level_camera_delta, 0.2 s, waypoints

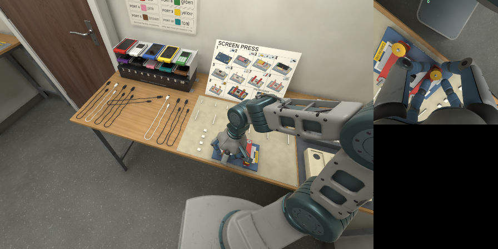R 167 634 320, -1 100 0, -91 -1 42, 41, tips 0 -30 157, 30 0 157, 0 30 158, -30 0 157. Base. Camera 691, 0 80 60, 100 0 0

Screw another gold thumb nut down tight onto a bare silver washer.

R500500500500438499501t500500500i501500500m500500500r500500500 B500500500
